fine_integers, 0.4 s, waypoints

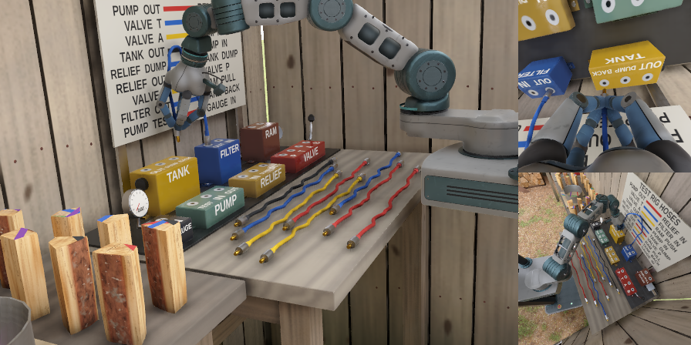R 725 302 206, 41 2 -91, 63 72 30, 6, tips 0 -8 157, 9 0 157, 0 17 156, -17 0 157. Base. Camera -335 1281 445, 62 -74 -26, -78 -63 -7
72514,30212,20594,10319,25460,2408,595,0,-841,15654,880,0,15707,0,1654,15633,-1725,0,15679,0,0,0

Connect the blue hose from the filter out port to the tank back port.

73928,30309,17646,10170,25077,2637,0,0,1234,14360,-2112,0,13511,0,-1234,13742,1259,0,13688,-21,0,9
